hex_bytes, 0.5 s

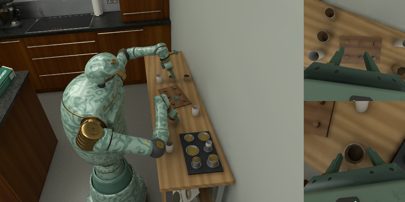R 72 987 1078, 32 89 32, 70 0 -71, 76. L 93 866 1399, 34 94 5, 16 0 -99, 59. Base. Camera 1028, -4 62 79, 100 6 0

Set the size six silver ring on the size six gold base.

7E780883480080080050180080080080080080075B800800800
